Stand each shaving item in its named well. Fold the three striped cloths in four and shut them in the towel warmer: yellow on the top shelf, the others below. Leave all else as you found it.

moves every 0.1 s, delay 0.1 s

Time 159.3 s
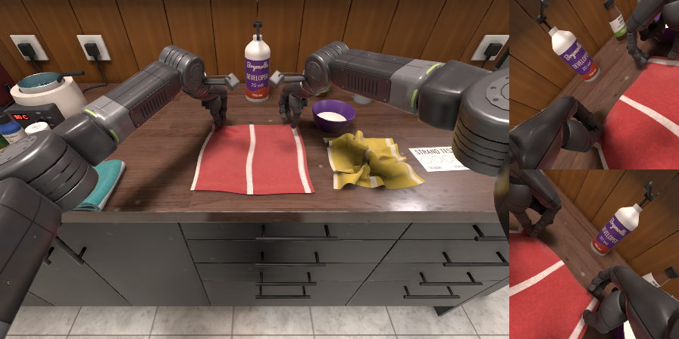C544 R521599403500600503470497595034t515522624i524572625m507571626r490540566l479539559e567541311 L470601404501600502470502405000t516456623i526454624m506454624r490457556l478458551e424562312 E500539

R500504499 L500504500
L500500500500500501500
L500499499
hold
hold
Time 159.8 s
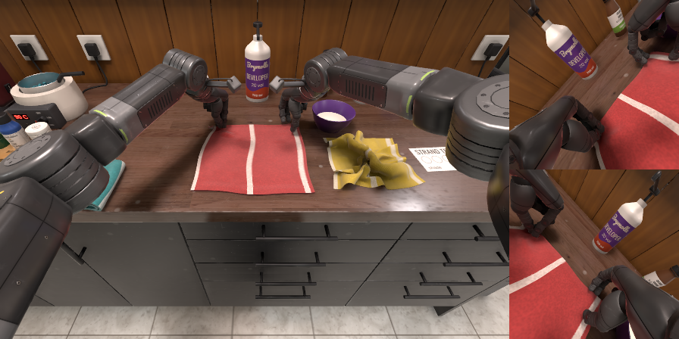C544 R521601404499600502470498595034t515522625i524571625m507571626r490540566l479539559e567543311 L471603405500600500470500405000t516456623i526454624m506454624r490457556l478458551e427562312 E500539

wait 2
R500500499
R500501499
R500502499
R500502499
R500503498
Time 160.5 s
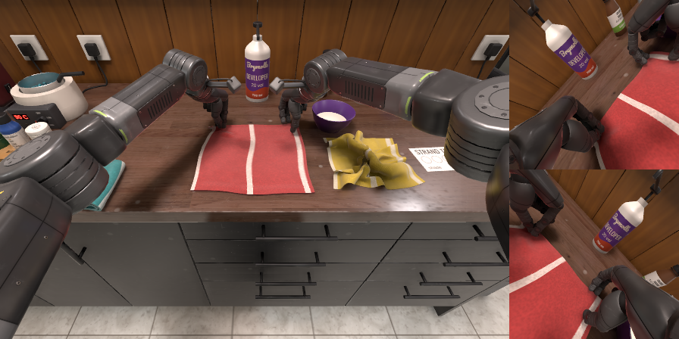C544 R521602404499600502470498595034t515522625i524571625m507571626r490540566l479539559e567543311 L470603405500600500470500405000t516456623i526454624m506454624r490457556l478458551e427562312 E500539

R499502498
R500502499
R500502499
R500503498
R500503498
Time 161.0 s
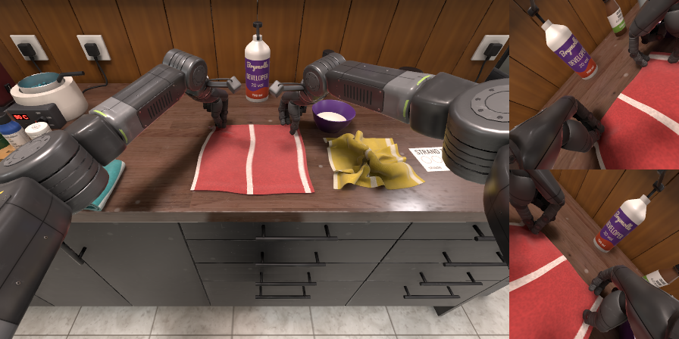C544 R521604404499600502470498595034t515522625i524571625m507571626r490540566l479539559e567544312 L470603405500600500470500405000t516456623i526454624m506454624r490457556l478458551e427562312 E500539

R500503499
R500503499t501500500m499500500
hold
R500504498t501501500
hold
Ri500499500
hold
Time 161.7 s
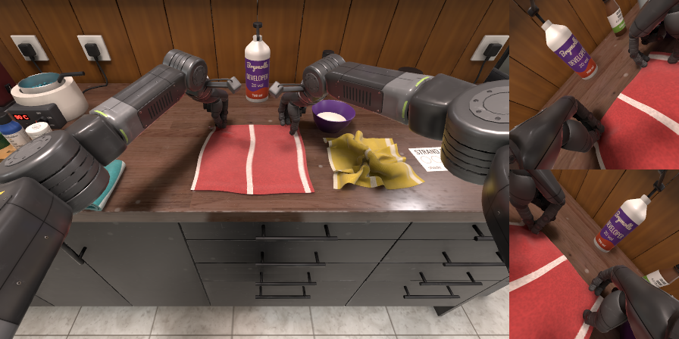C544 R521604404499600502470497595033t514522624i524571625m506571626r490540566l479539559e566545312 L470603405500600500470500405000t516456623i526454624m506454624r490457556l478458551e427563313 E500539

Rm500500499
hold
Rt501505500i500495500m501495500
R500503499m500496501
Rt501505500i500495500m500496501
Rt500505500i500494500m500495500
Rt500505500m500494500
Rt500505500i500494500m500494500
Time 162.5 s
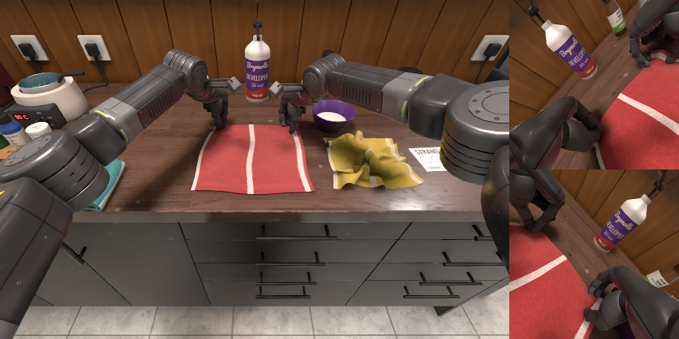C544 R521604404499600502470498595024t515526625i524564626m506565626r490540566l479539559e566545312 L470603405500600500470500405000t516456623i526454624m506454624r490457556l478458551e427562313 E500539

Rt500506500i500494500m500495500
Rt501506500i500494500m500494500
Rt501506500i500494500m500495500
Rt501506500i500493500m500495500
Rt500506499i500493499m500494499
